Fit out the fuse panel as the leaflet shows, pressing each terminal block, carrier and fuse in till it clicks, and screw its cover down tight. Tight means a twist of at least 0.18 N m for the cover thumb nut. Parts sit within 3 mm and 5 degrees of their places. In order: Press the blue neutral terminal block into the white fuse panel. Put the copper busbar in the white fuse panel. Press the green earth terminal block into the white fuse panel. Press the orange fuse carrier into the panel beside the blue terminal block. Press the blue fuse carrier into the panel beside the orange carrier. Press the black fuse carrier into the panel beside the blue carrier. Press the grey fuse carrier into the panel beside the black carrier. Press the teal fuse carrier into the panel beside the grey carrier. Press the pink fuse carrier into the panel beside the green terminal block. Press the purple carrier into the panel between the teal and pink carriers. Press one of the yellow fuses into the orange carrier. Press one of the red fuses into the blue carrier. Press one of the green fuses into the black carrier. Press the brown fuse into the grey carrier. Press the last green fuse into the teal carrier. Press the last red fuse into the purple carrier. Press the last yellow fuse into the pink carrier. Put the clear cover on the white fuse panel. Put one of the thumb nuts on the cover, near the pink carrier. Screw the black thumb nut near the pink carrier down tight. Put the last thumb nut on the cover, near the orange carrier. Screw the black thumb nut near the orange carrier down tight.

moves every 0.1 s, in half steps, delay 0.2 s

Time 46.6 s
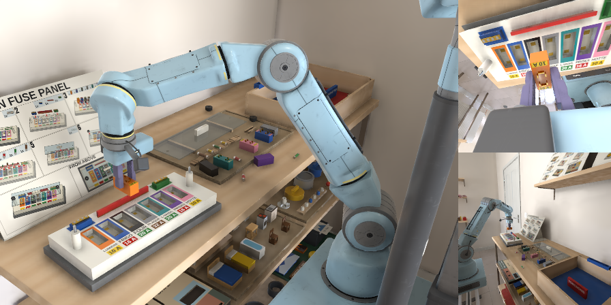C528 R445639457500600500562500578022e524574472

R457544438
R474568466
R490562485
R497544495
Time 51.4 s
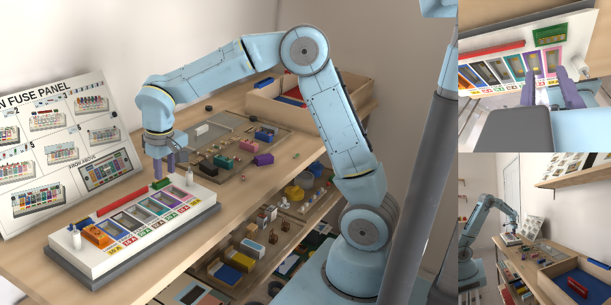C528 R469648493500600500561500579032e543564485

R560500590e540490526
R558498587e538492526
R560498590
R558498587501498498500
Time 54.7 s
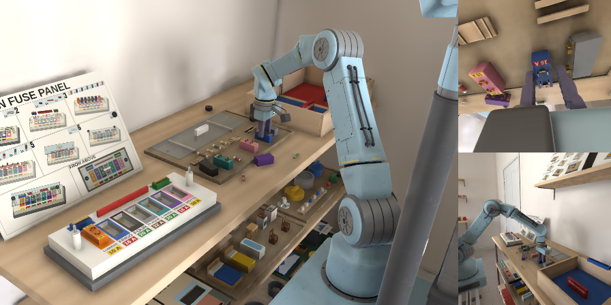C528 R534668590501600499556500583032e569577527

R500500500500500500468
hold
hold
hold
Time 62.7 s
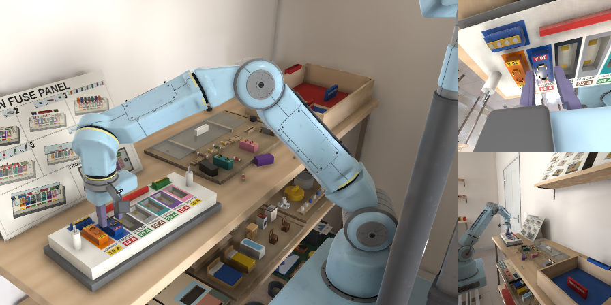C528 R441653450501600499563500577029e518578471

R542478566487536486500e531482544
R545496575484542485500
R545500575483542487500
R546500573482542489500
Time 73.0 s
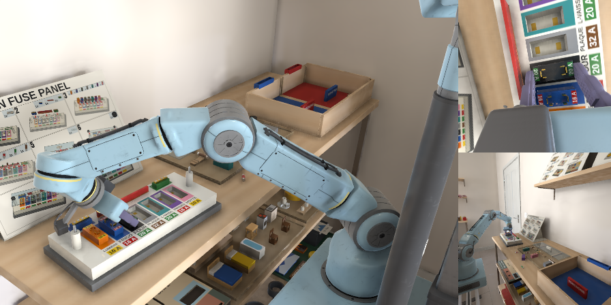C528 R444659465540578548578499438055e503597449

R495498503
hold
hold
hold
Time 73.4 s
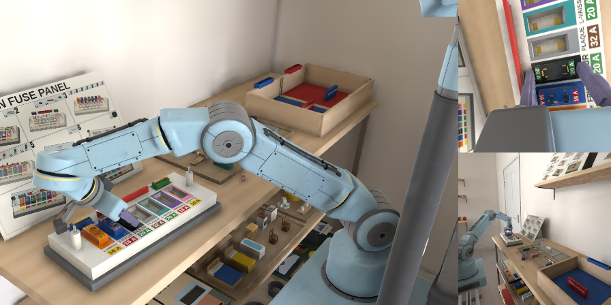C528 R444659465539578548578499438061e502597449

hold
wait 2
R500476500
R502448501
R507418506499496502500
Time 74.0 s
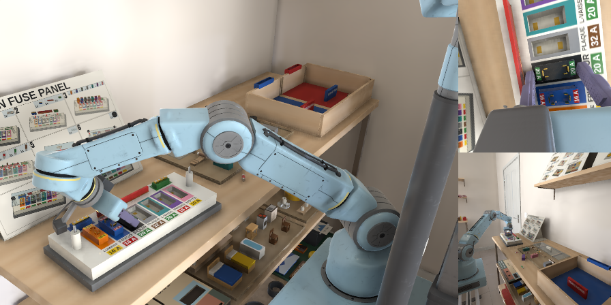C528 R444659465540578548578499438061e502597449

R510410515497490503503e531456515
R523438536490476505500e551432541
R535474554485464508500e571414558
R543496560481456509500
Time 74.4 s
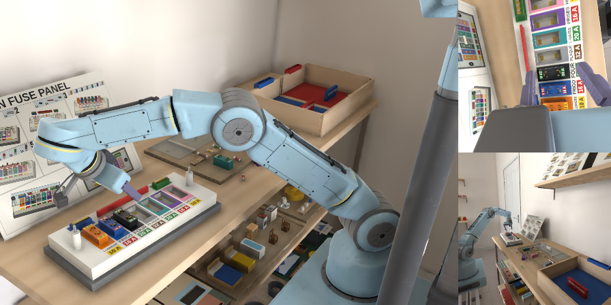C528 R446641469533581549584499446064e510586453

R546506565476452510500
R549508568475450507500
R550510566476450506500
R552510567474450503500
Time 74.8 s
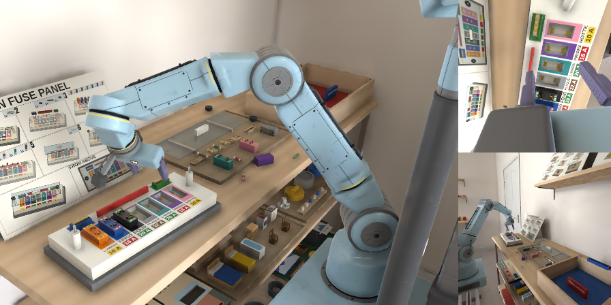C528 R456641484511590542598499478064e529570466

R552508567475450501500
R551508569475448499500
R554508567474450495500
R554508567476450491500
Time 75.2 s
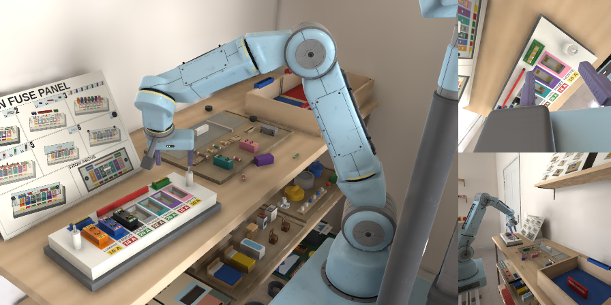C528 R468643499496597525598500517064e545561477

R556508568476448489500
R556508568477448487500
R556508566479450486500
R558508566480450484500e514512554
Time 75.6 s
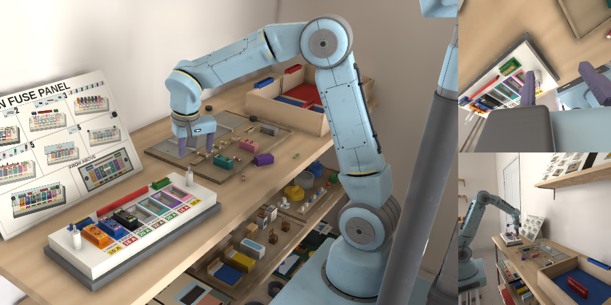C528 R480645514498600505585499553064e553560487

R559506569480448482500
R559506571483450481500
R561506571486448477500
R560506573488448476500
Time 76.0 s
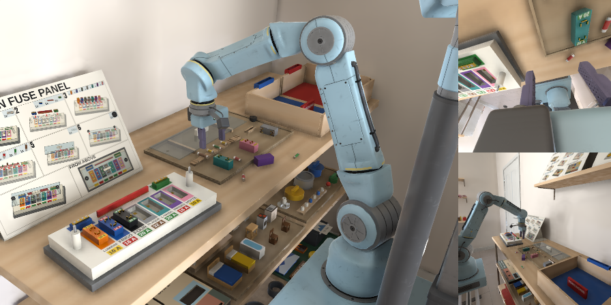C528 R493646528511599492559500581064e555563498

R558506573490450476500
R560506573493450475500
R562506574495448474500
R560506575497448474500
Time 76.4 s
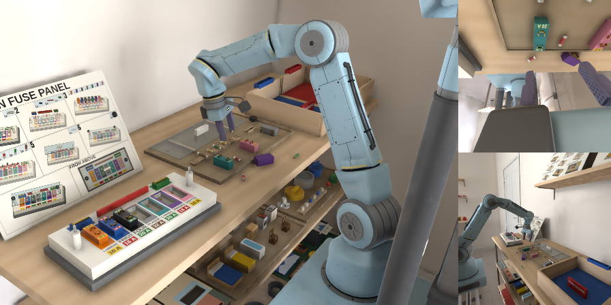C528 R507648545532594492524500597064e554568507

R560504575499450475500
R557504577501450473500
R559504577506448473500
R555504576507450475500e511502512
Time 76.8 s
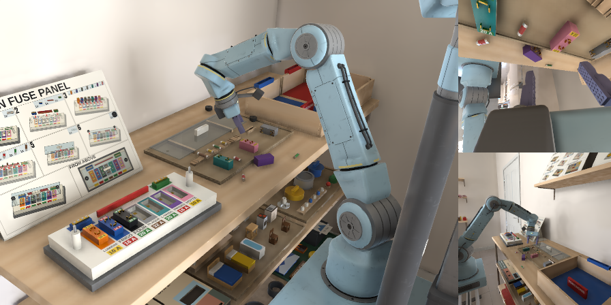C528 R520649562550586508485500599064e553571511

R558502581511448476500
R554504580513450477500
R554502580515448477500
R552502579516448480500
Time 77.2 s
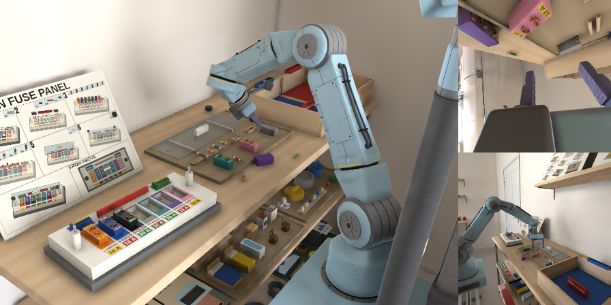C528 R533650579558574534449500586064e556571513

R552502579518450482500
R545514569518456487500
R536532556515462490500e519506520
R519544535510474493500
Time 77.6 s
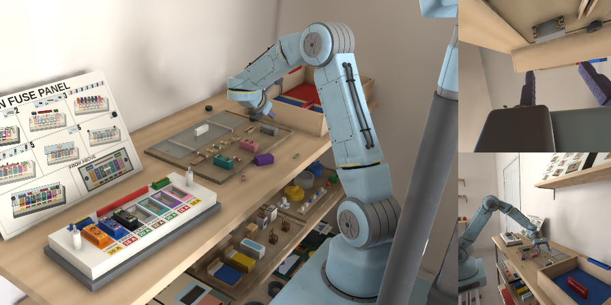C528 R544651596549560563421501562064e560570514

R508548517
R501536504502496501500
R500516500
hold
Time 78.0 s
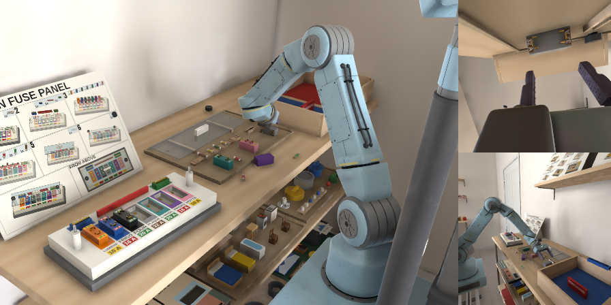C528 R547660601543556571414501552064e560573519

hold
R501502498
R501516496498502499500
R499532496498504499500
R499540498
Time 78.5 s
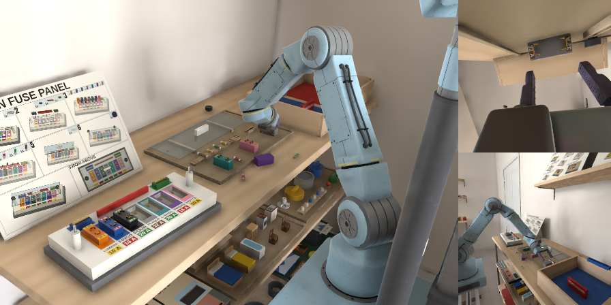C528 R547661601543556571415500552064e560574520

R500536500
R499522502
R498510501
hold
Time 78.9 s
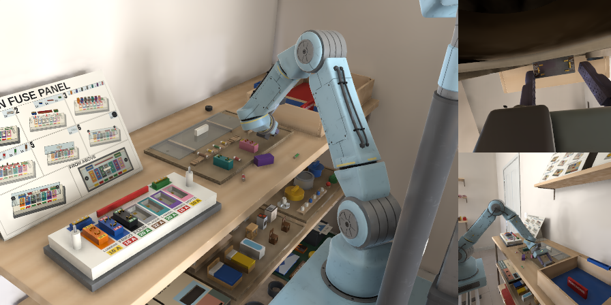C528 R547669600545556570415501553064e557577524

hold
R500500500500500500460
R500500500500500500460
R500500500500500500460
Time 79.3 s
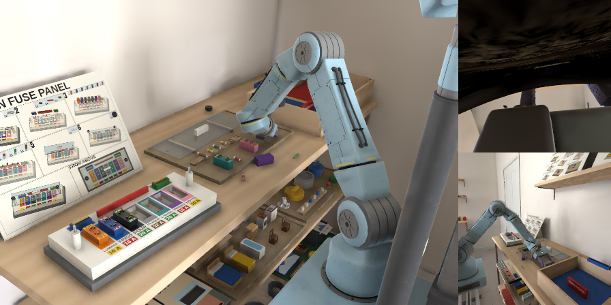C528 R547670601544556570415501553062e557578524

R500500500500500500490
R500500500500500500490
R500500500500502500490
hold
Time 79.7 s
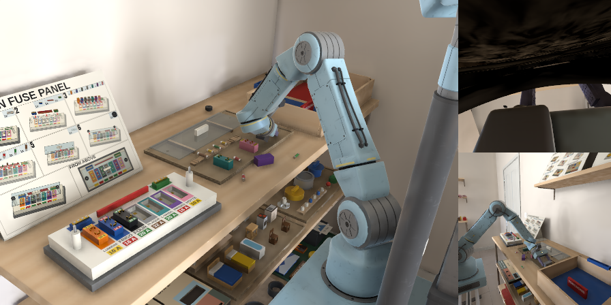C528 R547670601544556570415501553055e557578524

hold
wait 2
R499478498499498502500
R493456490497500503500
R478452460490502507500
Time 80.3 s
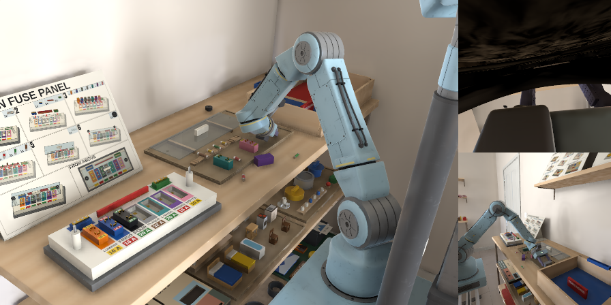C528 R546669601545556569416501554055e557577523

R459462432480502511500e521462456
R449470417477502514500e521466456
R445478409475502516500
R443484409473502515500
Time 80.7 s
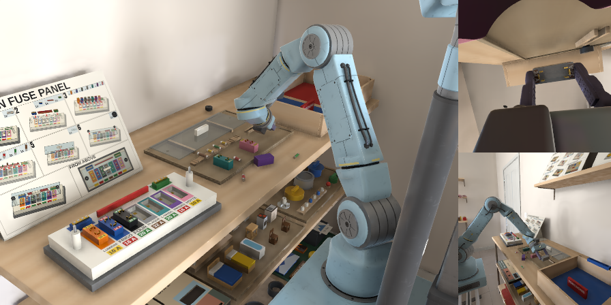C528 R540660590541566563416501554055e561569514

R443484409474502518500
R443482409474502518500
R443482407474504518500
R443482407474504518500
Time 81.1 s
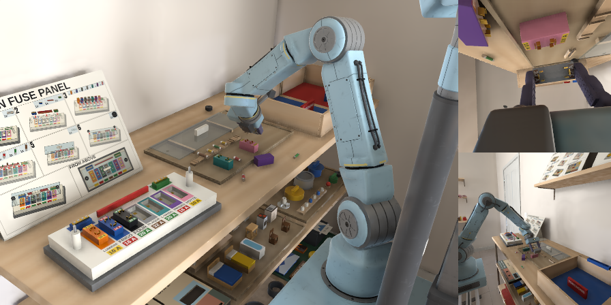C528 R528655570532581549417500555055e563564505

R443482407474502518500
R443480409474502518500e509490484
R441480408474504518500
R443482409472504517500
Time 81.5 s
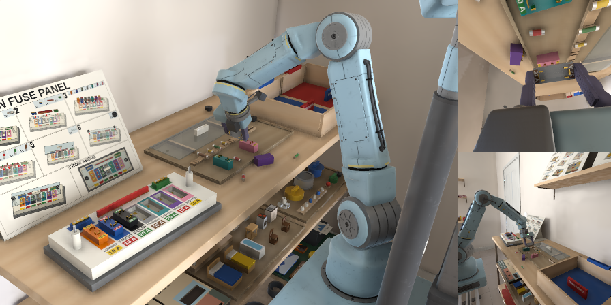C528 R517652552523591534417500556055e565561499

R441480406474502518500
R441480406474502518500
R443480407474502518500
R441480406474502518500
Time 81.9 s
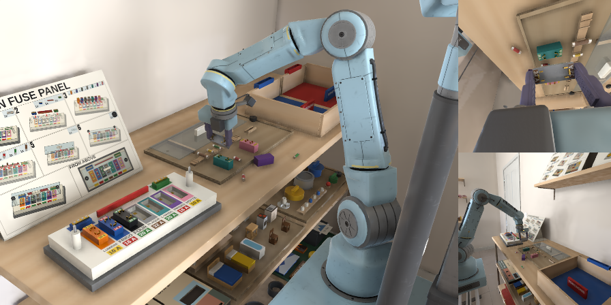C528 R502646529510599513418500558055e565559495

R443478409476504518500
R441478408476504520500
R441478408474502520500
R441478408474502518500
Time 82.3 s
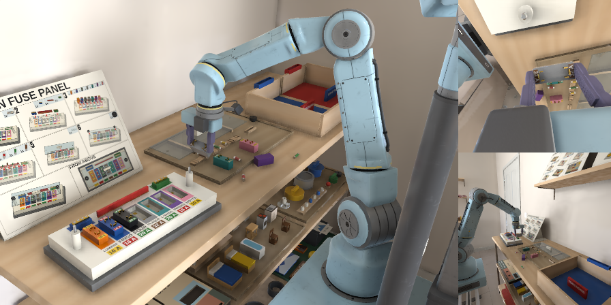C528 R491642511498600497419501559055e565559493

R440476406474502518500e490506507
R441476406476502520500e487508509
R442478411476504520500
R442478411476504518500
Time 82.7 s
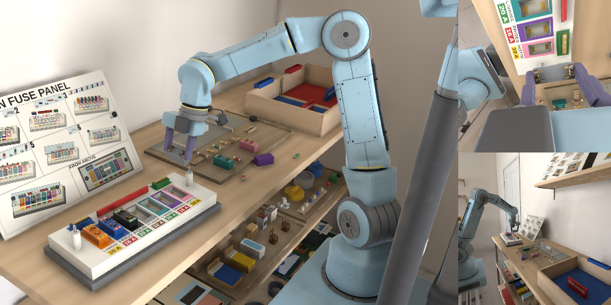C528 R477636488482595476420501560055e562559493

R442486411476502518500
R452518426481502517500
R464556444484502512500
R480580469490502507500
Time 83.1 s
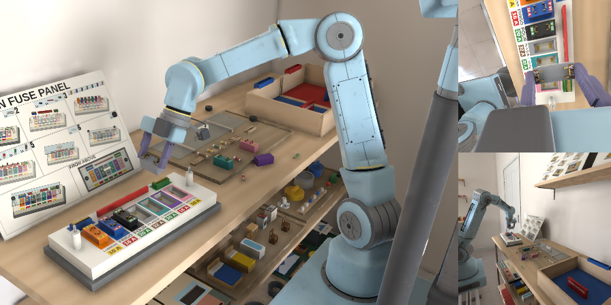C528 R466633471471588462421500562055e558561494

R494586492
R501566502
R499542502
R500526500
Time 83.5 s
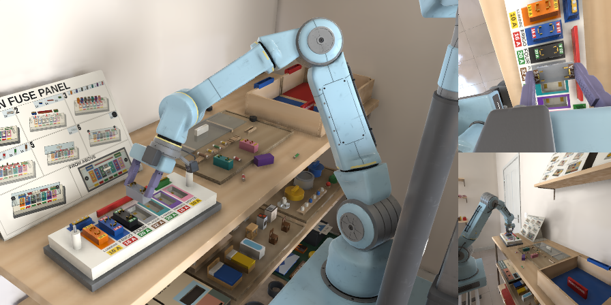C528 R461650463465582455422501563055e548568502

R500518500
R501510502
hold
hold
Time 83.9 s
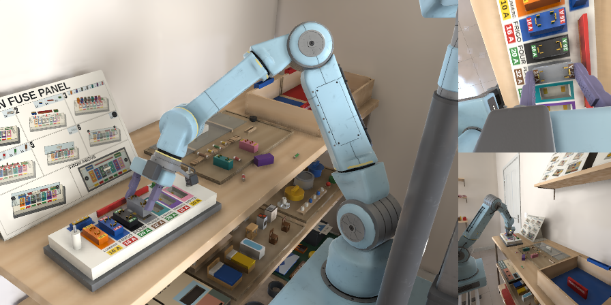C528 R461655463465583456422501563055e546569503

hold
R500506500502500501500
R499514502
R498520499
R498522499
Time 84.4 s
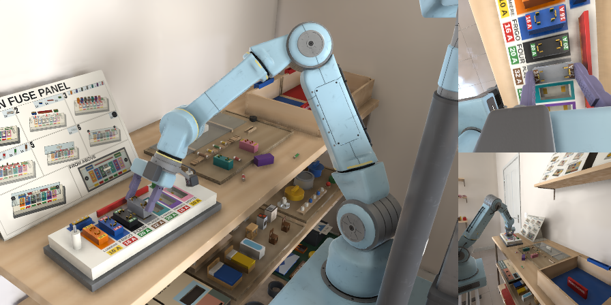C528 R461656463465583457422500563055e545570503

R497528497
R495532495
R495532495
R495522496
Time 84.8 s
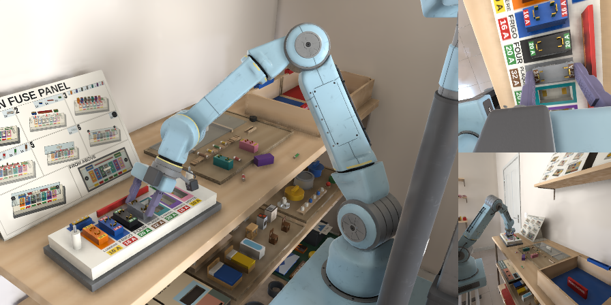C528 R461659463463583458422497563054e544571504

R498510499
R500500500
R500496500
hold
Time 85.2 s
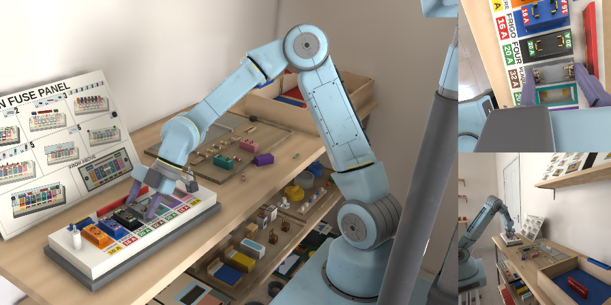C528 R461659463464583457422499563055e544571504

hold
R502498499500500500510
R503498497500500500506
hold
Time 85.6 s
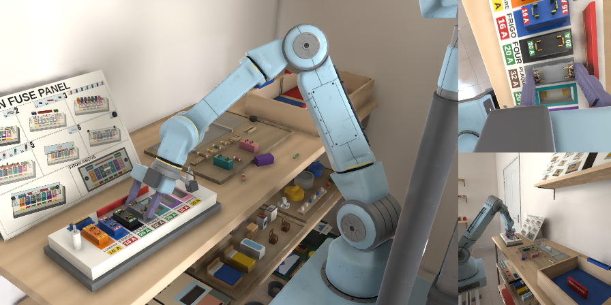C528 R461659463464583457422499563055e544571504

R502500501
hold
hold
hold
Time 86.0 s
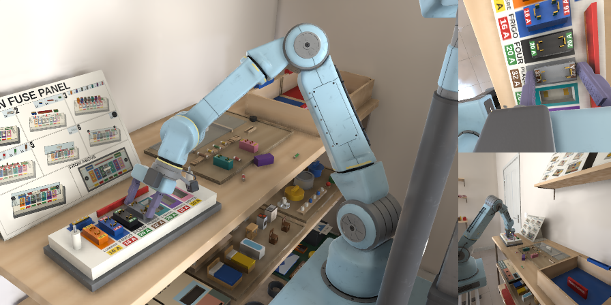C528 R461659463464583457422499563061e544570504

hold
R500476500
R501450502
R508428515503508497500
R515422534506518493470
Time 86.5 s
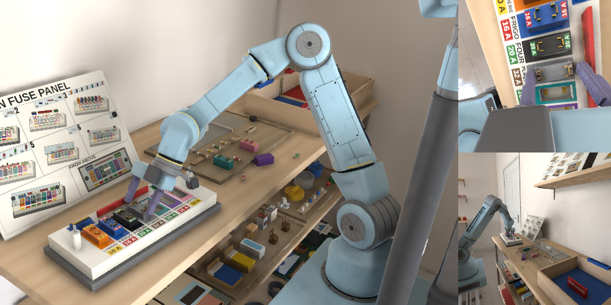C528 R461653463464583457422499563061e547568502

R527446558509530492500
R536484579510540488500
R539500588511546484500
R542502587511546484500
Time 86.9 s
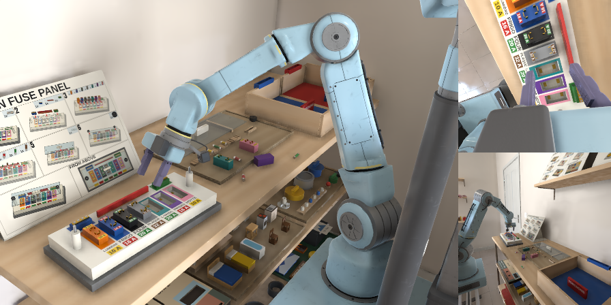C528 R467642475462587470438500578038e559560492

R544504587509546484500
R543504589507546483500
R544502587505548481500
R546502588505548481500
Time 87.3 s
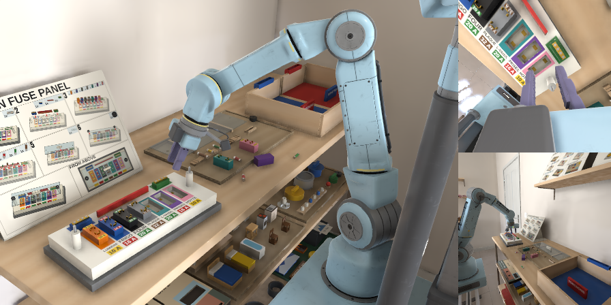C528 R476643495466593489469500595031e565557485

R544504587503546482500
R546504588501546482500
R544504585499546481500
R545502583497546480500
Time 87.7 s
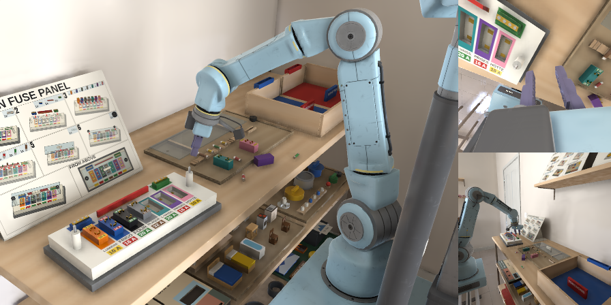C528 R486643514478597501504500600031e565557485

R545502583495546480500
R543504581495546482500
R539516574494542484500
R536530564494536486500
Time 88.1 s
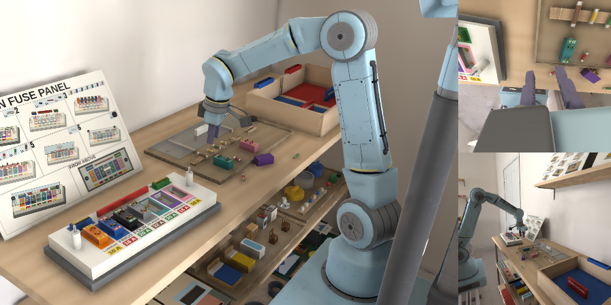C528 R496644532493600503539500592031e563559491

R522548546496524491500
R510558522499512496500
R502556507
R502548501
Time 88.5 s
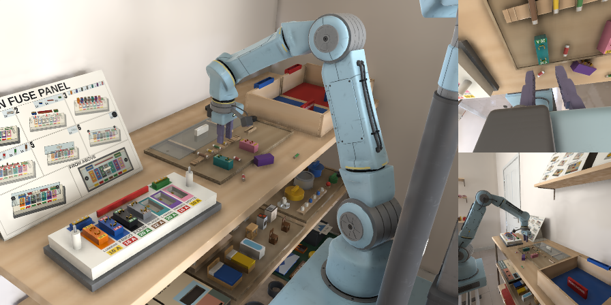C528 R501653542500600500556500583031e559562499

R501526498
R500508500
R500500500
hold
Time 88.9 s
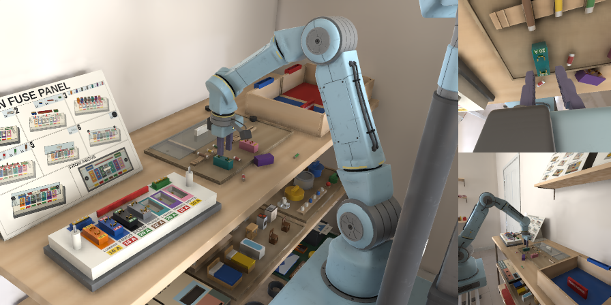C528 R502660542500600500556499583031e557564501

R498502499
R498514501498502501500
R497528503
R499534502
R500532500
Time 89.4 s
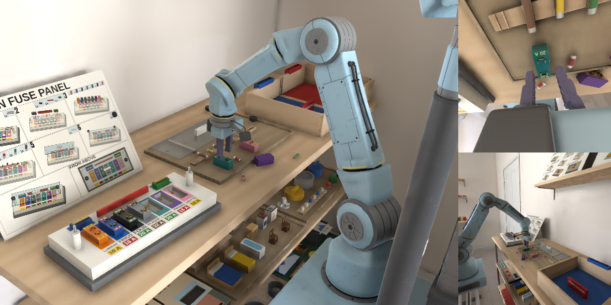C528 R501663543500600499557501582031e556565503

R500520500
R501508502
R501502502
hold
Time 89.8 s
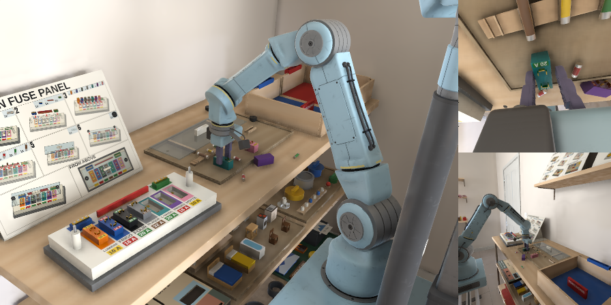C528 R501668543500600499557501582031e555567505

R500500500500500500469
hold
hold
hold
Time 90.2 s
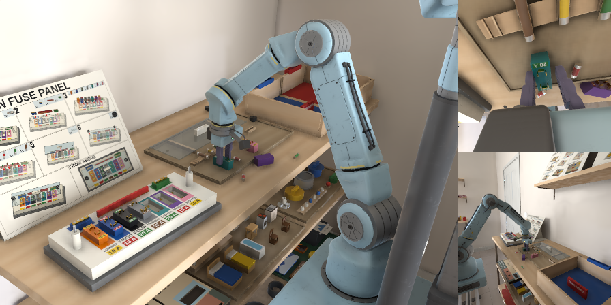C528 R501668543500600499557501582024e555567505

hold
hold
hold
hold
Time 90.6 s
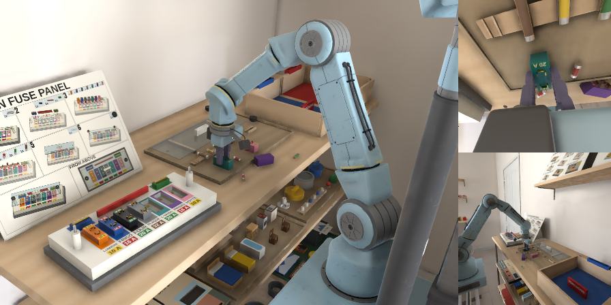C528 R501668543500600499557501582023e555567505

R499476498
R496452493
R484436470
R469432448500502500500
R456442427
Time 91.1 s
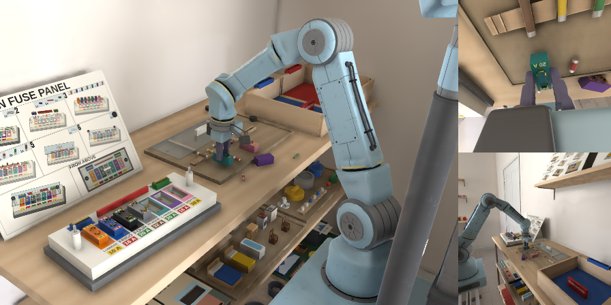C528 R501661542500600499557501582022e557564500

R451456417500502500500
R449464415
R448462412500504500500
R449464415
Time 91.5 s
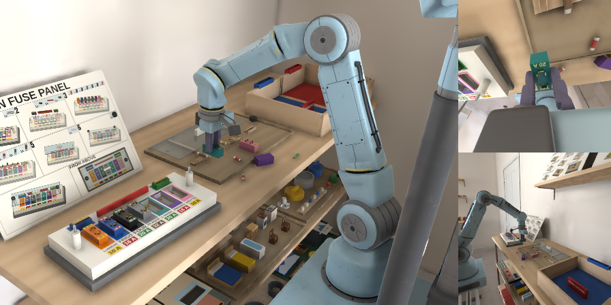C528 R491649525500600500558500581022e556561491

R449464415498502499500
R447462414498502501500e487500482
R449462415499502502500e482502484
R449462415500504500500
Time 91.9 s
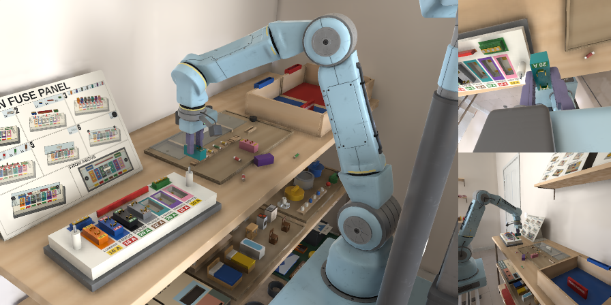C528 R480641506500600499560501580022e553560485

R448464412
R447468414500502500500
R449478417
R461518433499502502500
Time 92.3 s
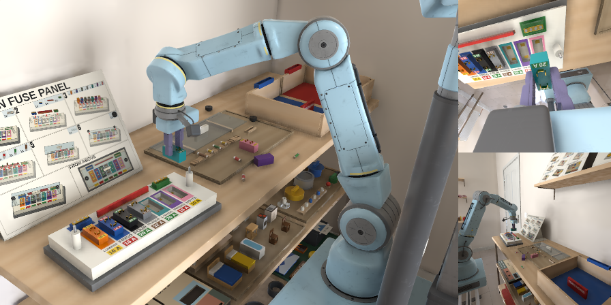C528 R470634489500600499562501579022e549561481

R473564455
R486590477498502499500
R495592495
R499570502500500500500
